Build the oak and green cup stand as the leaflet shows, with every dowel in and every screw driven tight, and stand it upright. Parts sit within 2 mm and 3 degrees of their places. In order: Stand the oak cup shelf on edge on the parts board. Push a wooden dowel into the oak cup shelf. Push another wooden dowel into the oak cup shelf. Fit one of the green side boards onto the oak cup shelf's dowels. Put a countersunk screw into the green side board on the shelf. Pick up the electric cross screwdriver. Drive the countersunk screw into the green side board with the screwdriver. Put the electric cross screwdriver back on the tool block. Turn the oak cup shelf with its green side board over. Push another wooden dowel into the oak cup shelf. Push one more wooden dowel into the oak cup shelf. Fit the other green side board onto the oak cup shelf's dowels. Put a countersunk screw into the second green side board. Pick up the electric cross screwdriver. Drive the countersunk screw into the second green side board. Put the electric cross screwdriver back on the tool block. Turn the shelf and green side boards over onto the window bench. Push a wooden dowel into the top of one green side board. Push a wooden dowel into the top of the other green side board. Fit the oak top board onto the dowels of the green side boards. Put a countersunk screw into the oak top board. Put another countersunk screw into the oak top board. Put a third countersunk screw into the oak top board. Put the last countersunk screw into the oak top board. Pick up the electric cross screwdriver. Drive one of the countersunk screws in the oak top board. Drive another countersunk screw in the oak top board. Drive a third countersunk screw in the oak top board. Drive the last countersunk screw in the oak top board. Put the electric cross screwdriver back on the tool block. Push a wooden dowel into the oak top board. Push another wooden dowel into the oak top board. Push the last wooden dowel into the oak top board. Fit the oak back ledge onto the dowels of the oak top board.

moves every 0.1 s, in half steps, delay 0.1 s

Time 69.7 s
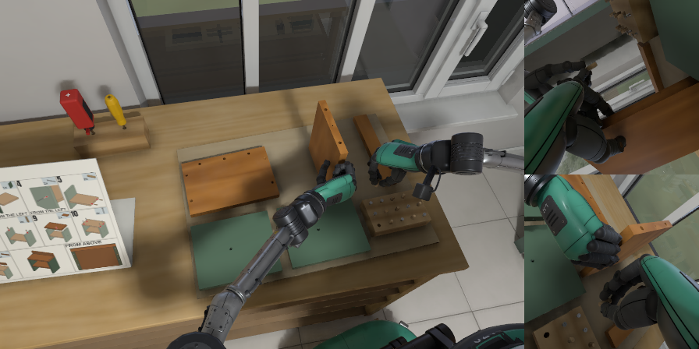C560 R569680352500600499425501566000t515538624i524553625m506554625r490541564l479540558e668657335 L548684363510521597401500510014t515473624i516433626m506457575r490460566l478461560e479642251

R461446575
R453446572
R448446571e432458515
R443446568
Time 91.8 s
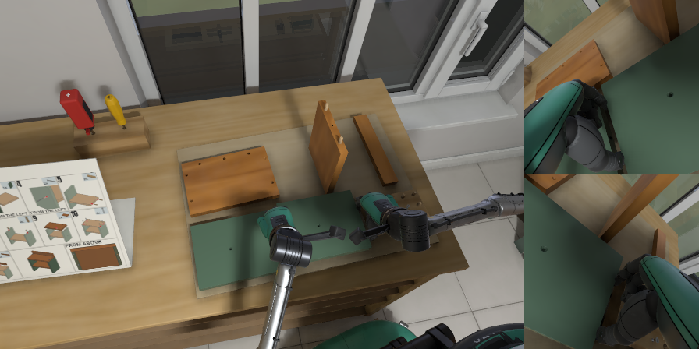C560 R564707337501600500478500598044t511506625i512587625m507544575r490540566l478539560e652670333 L516708330507600502525500403044t508492624i512410625m506457573r490460564l479461558e500692228

R487420494t505498500i503499500r500500499l501501499e480470516 L517424499
R488398492m500500498e475460520 L519402500
R490392489t505499500e476446522 L521396497
R492390487e479422529 L520394494
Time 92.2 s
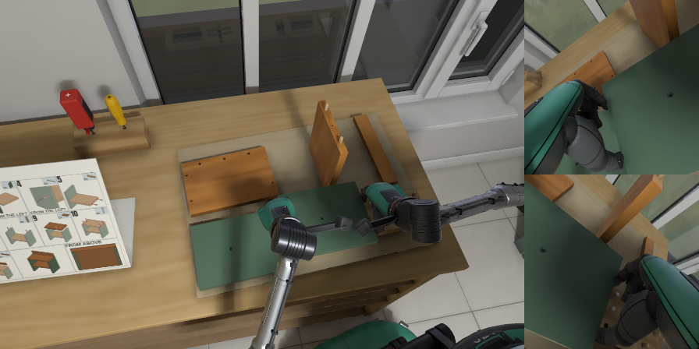C560 R564695337501600500479500598044t510505624i512586625m507544573r490540565l479539559e650665335 L516696329507600502525500403044t507492624i512410625m506457573r490460564l479461558e498690234

R492388487e483400530 L522394493
R492390487t505500501r500500499l500500499e489390524 L523394491e471448555
R492390487e493384514 L522392493e452420545
R492394490e500384507 L521398497e447406537
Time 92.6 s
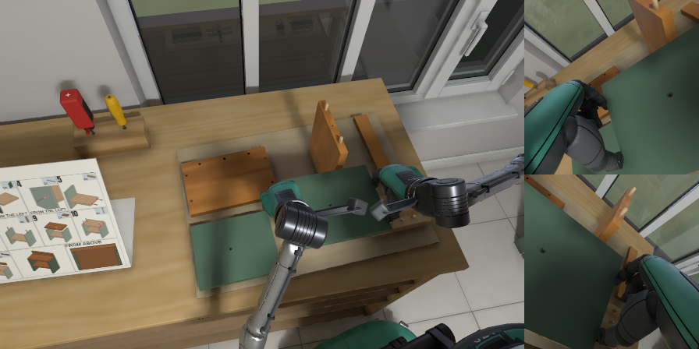C560 R565671336501600501479500598044t509506624i512587625m507544572r490540565l479540558e648647340 L517672328507600502526500403044t507491624i512410625m506457573r490460564l479461558e494682245

R492400497t506500500i503499501e507388497 L521404502e455406535
R492414512e515402491 L521416516e470414535
R493430529e520420487 L521432533e482422538
R496446550e527436484 L521450555502504497500e498436544
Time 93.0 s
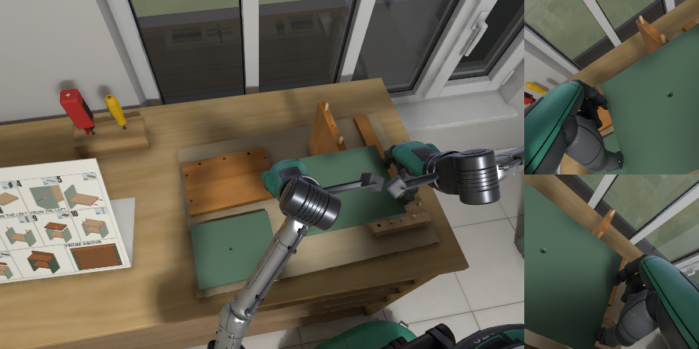C560 R566653337502600501479500598044t509506624i512587625m507544572r490540564l479540558e650625341 L518654330507600502525500403043t507491624i512409625m506457573r490460564l479461558e484663251

R496462564e527462489 L523466570e514458555
R497476582499494504500e522490495 L522478586
R496488593e514506500 L522490598
R496496598e509508501 L521496602
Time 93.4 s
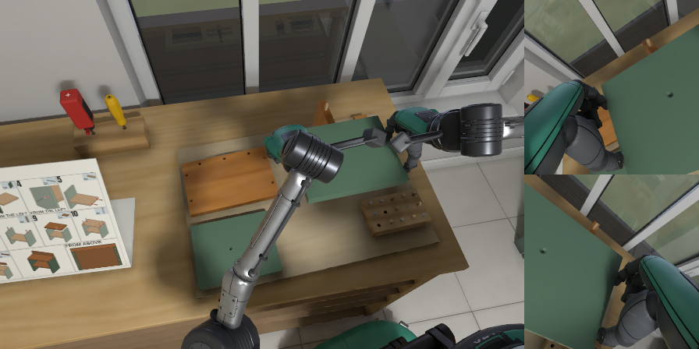C560 R567647353501600500478500598044t509506624i512587625m507544572r490540564l479540558e656617338 L519648345508600501526499403044t507491624i512410625m506457573r490460564l479461558e486653262

R496498598 L521498602503504499500
R497496596 L521496602
R497498592 L522498598
R496506572502494501500 L521506578
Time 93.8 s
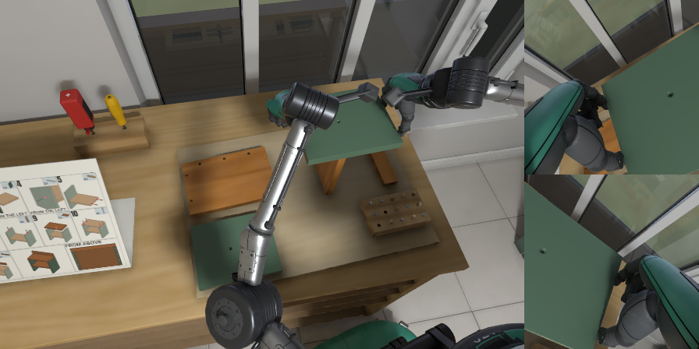C560 R568647374501600499478501598044t509506624i512587625m507544572r490540564l479540558e657619339 L521648366508600500526498403044t508491624i512410625m506457573r490460564l479461558e495648275

R494516549 L517516554
R490526522 L515524529
R489530502 L515528510
R490520493 L513520502504502498500
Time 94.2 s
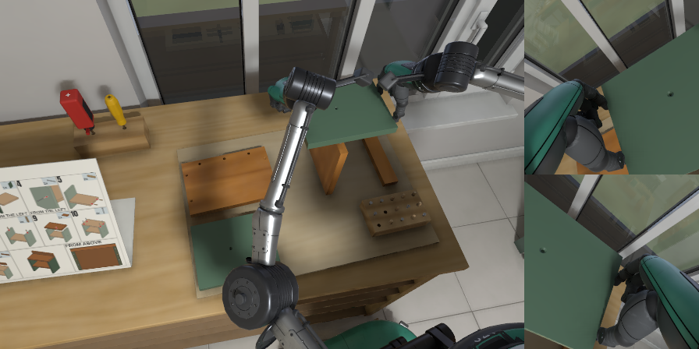C560 R569652384501600500477501597044t509506624i512587625m507544572r490540564l479540558e656622340 L521653376508600501525499403044t509492624i512410625m506457573r490460564l479461558e501646281

hold
hold
hold
R491496492 L518498498
R494498491502494501500 L519502496504502498500
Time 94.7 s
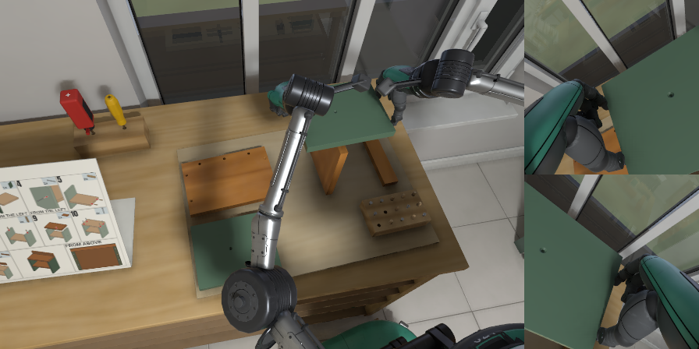C560 R569654384501600500477500597044t509506624i512587625m507544572r490540564l479540558e657623340 L521655376508600502526499403044t508492624i512410625m506457573r490460564l479461558e501648280

R492498490 L519500496
hold
hold
hold
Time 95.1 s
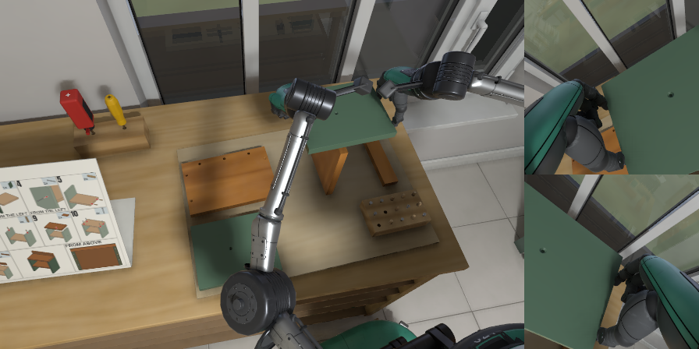C560 R570654384501600501476499597044t509506624i512587625m507544572r490540564l479540558e658624340 L522656375509600503527500404044t508492624i512410625m506457573r490460564l479461558e500649279

R488496492 L514498500
R488498492
R489498491 L514498500
R489498491 L513500499
R488500492 L513502499
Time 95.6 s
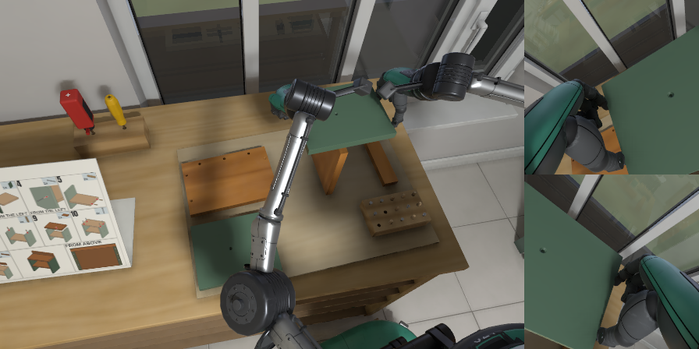C560 R570655384501600501476500597044t509506624i512587625m507544572r490540564l479540558e658624340 L522656375509600503527500404044t508492624i512410625m506457573r490460564l479461558e500650279

R488504492 L514502500
R488504492 L514502500
R490504493 L514504500
R490504493 L514504500
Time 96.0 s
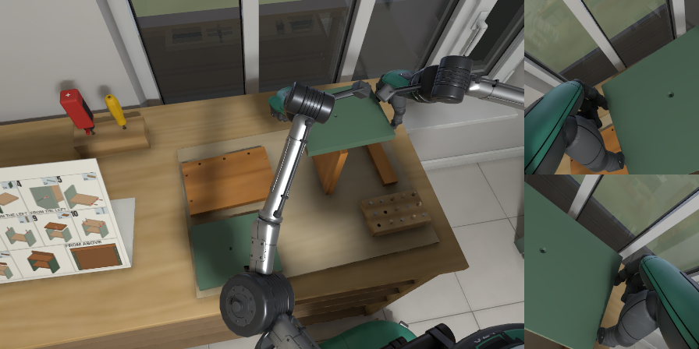C560 R570657384501600501476500597044t509506624i512587625m507544572r490540564l479540558e658624340 L522658375509600503527500404044t508492624i512410625m506457573r490460564l479461558e500650279

R488504492 L514504500
R488504492
L513502502
L513502502
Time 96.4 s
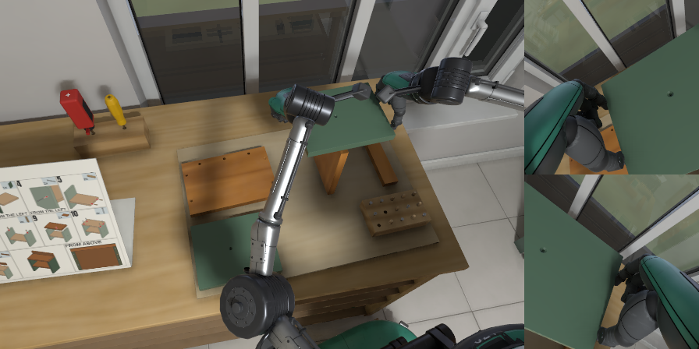C560 R570657384501600501476499597044t510506624i512587625m507544572r490540564l479540558e658625340 L522659375509600503526501404044t508492624i512410625m506457573r490460564l479461558e500651278

hold
hold
hold
hold
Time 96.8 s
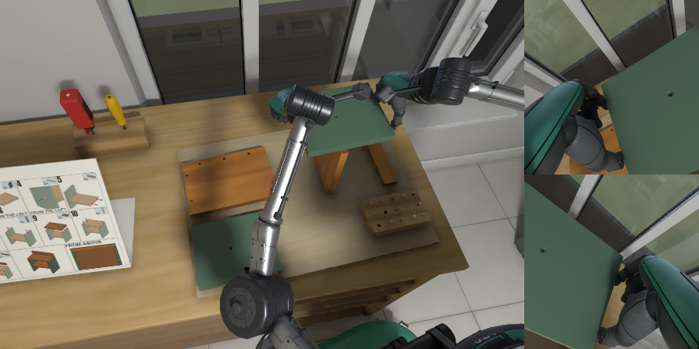C560 R570657384501600501476499597044t509506624i512587625m507544572r490540564l479540558e658625340 L522659375509600503526501404044t508492624i512410625m506457573r490460564l479461558e500651278

hold
hold
hold
hold
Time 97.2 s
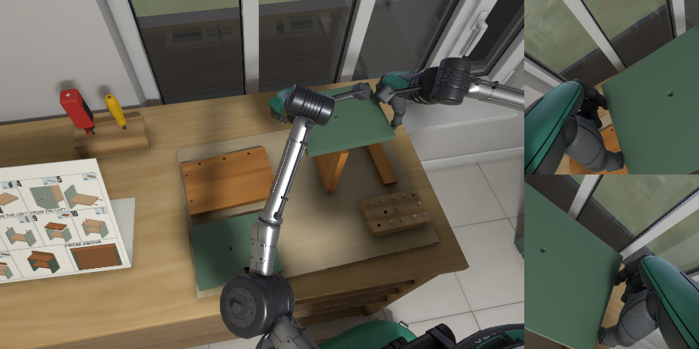C560 R570657384501600501476499597044t510506624i512587625m507544572r490540564l479540558e658625340 L522659375509600503526501404044t508492624i512410625m506457573r490460564l479461558e500651278

hold
hold
hold
hold
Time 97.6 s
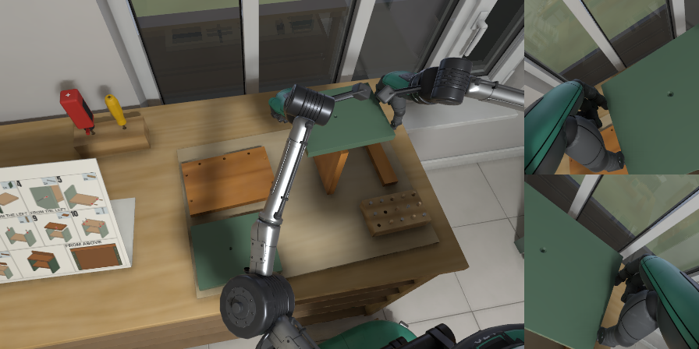C560 R570657384501600501476499597044t509506624i512587625m507544572r490540564l479540558e658625340 L522659375509600503526501404044t508492624i512410625m506457573r490460564l479461558e500651278

hold
hold
hold
hold
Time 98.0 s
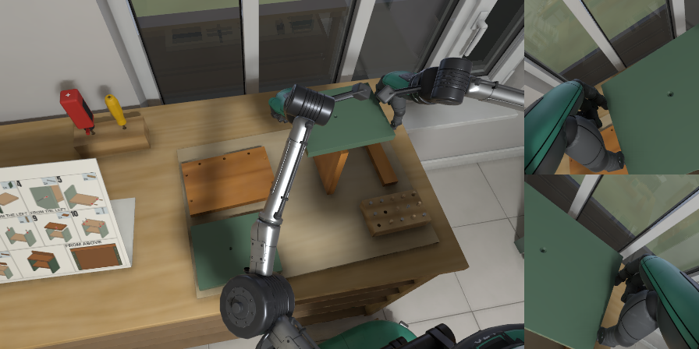C560 R570657384501600501476499597044t510506624i512587625m507544572r490540564l479540558e658625340 L522659375509600503526501404044t508492624i512410625m506457573r490460564l479461558e500651278

hold
hold
hold
hold
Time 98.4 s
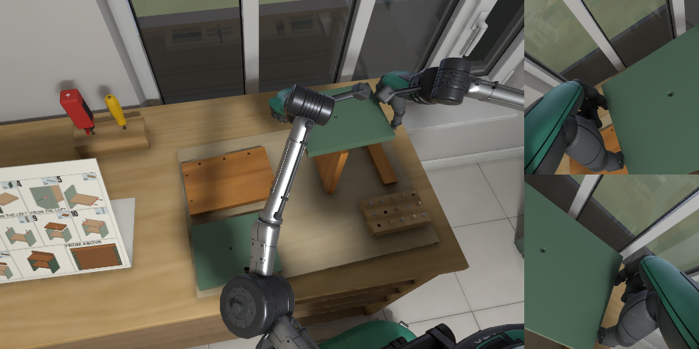C560 R570657384501600501476499597044t510506624i512587625m507544572r490540564l479540558e658625340 L522659375509600503526501404044t508492624i512410625m506457573r490460564l479461558e500651278

hold
hold
hold
hold
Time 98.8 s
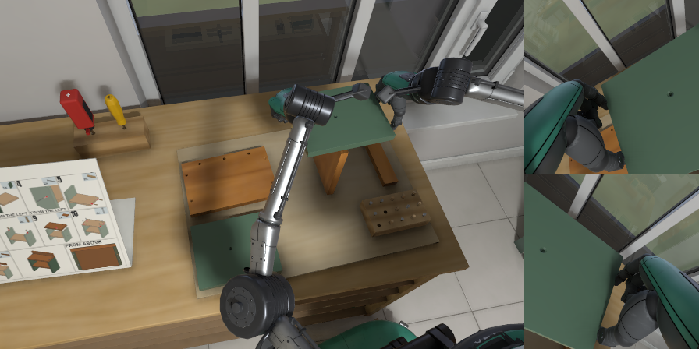C560 R570657384501600501476499597044t510506624i512587625m507544572r490540564l479540558e658625340 L522659375509600503526501404044t508492624i512410625m506457573r490460564l479461558e500651278

hold
hold
hold
hold
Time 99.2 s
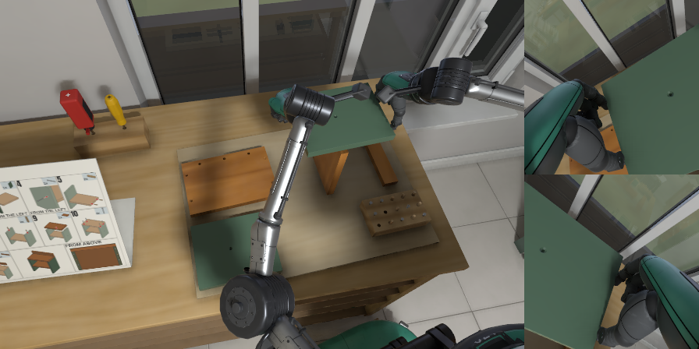C560 R570657384501600501476499597044t510506624i512587625m507544572r490540564l479540558e658625340 L522659375509600503526501404044t508492624i512410625m506457573r490460564l479461558e500651278

hold
hold
hold
hold
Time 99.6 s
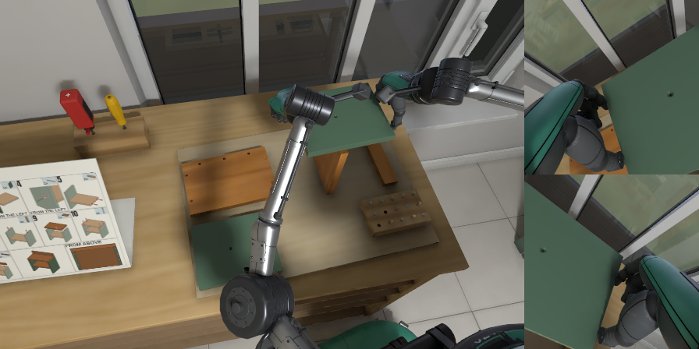C560 R570657384501600501476499597044t510506624i512587625m507544572r490540564l479540558e658625340 L522659375509600503526501404044t508492624i512410625m506457573r490460564l479461558e500651278

hold
hold
hold
hold
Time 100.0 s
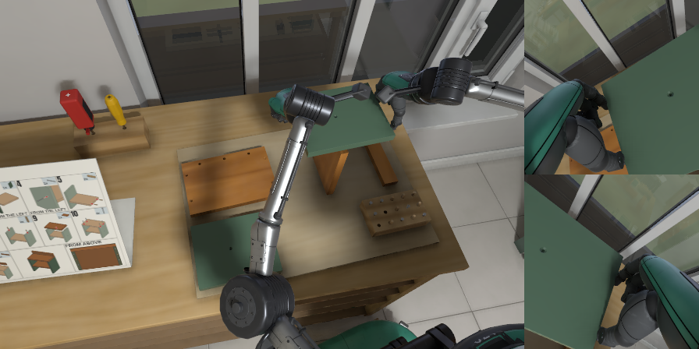C560 R570657384501600501476499597044t510506624i512587625m507544572r490540564l479540558e658625340 L522659375509600503526501404044t508492624i512410625m506457573r490460564l479461558e500651278

hold
hold
hold
hold
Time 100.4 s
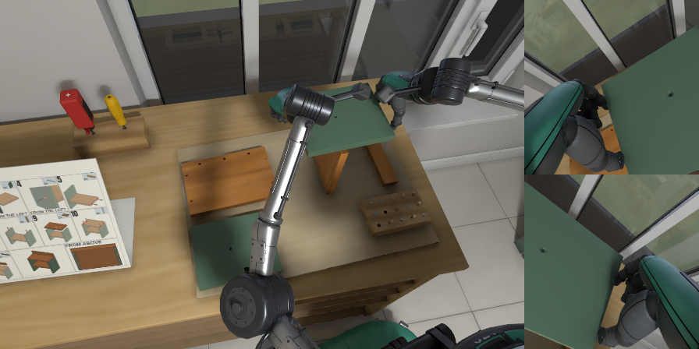C560 R570657384501600501476499597044t510506624i512587625m507544572r490540564l479540558e658625340 L522659375509600503526501404044t508492624i512410625m506457573r490460564l479461558e500651278

hold
hold
hold
hold
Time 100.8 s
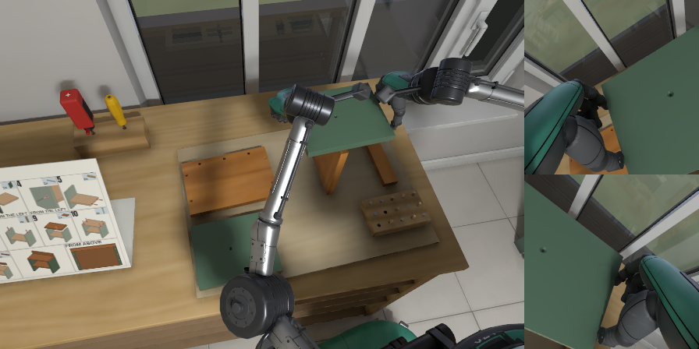C560 R570657384501600501476499597044t510506624i512587625m507544572r490540564l479540558e658625340 L522659375509600503526501404044t508492624i512410625m506457573r490460564l479461558e500651278

R492500495t505503500i503494500m500500499 L510500499t507497501i504507501
R496500495t505508500i503490500m500500497r500500497l500500498 L507500500t507489500i504514500m500500497r500499498l500499498
R498500496i503491500 L504502501t507482499i504521499r500500497
R501500496t505505501i503495501m500500497r500500497l501500498 L503500499t506482499i504521499m500500497r500500497l501500498
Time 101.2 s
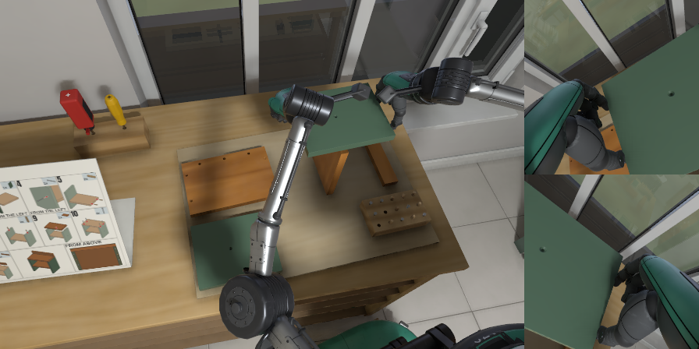C560 R570657384501600501476499597040t510509624i513584625m507544571r490540563l479540557e659625340 L522659375509600503526501403038t510488624i513414625m506456571r490459563l479460557e500651278

R501500496t504501501i502498501m500500497r500501497l500501498 L501500496t505493500i503510500m501500497r500500497l501499498
R503498495t504499500i503500500r500501498 L499498494t504503500i502500500m501500497r500500497l500499498
R505498496t503499500i502500500m500500499r500501500 L498498496t503508501i501495501m500500497l500500498
R506500499t502498500m500500501l500500501 L495498497t502510501i500493501m500500497r500499497l500500498
